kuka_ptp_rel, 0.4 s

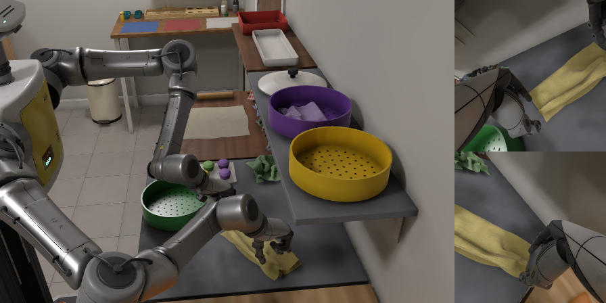R joints 53 56 -68 104 45 -50 45, 691 -205 68, 0 0 -100, 91 42 0, 26, tips 14 21 134, 16 80 135, 7 47 81, -11 43 71. L joints 93 20 -110 110 56 -84 148, 575 -37 67, 0 0 -100, -87 -49 0, 27, tips 14 -21 134, 16 -81 136, 7 -47 80, -11 -43 71. Torso joints 734. Base. Camera 524 -1027 919, 6 84 -54, 100 -9 -3

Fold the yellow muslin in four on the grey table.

R: PTP_REL {A1 -3.35, A2 -1.24, A3 2.86, A4 2.77, A5 -6.80, A6 -5.06, A7 12.18}
R: GRIP(24.8)
R: SET_index({index_x 0.0, index_y -1.0, index_z 0.0})
L: PTP_REL {A1 0.03, A2 4.11, A3 -3.39, A4 2.22, A5 -8.63, A6 8.18, A7 -5.80}
L: GRIP(26.0)
L: SET_thumb({thumb_x 0.5, thumb_y -1.1, thumb_z 0.0})
